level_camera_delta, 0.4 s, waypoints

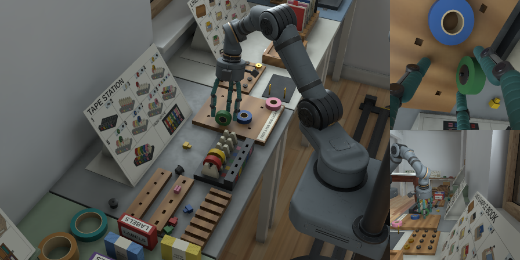R 101 1183 1406, -9 95 -29, 70 -15 -70, 75. Base. Camera 1232, -1 67 74, 100 1 0

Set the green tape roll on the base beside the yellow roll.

R500498499514500496500 B500500500
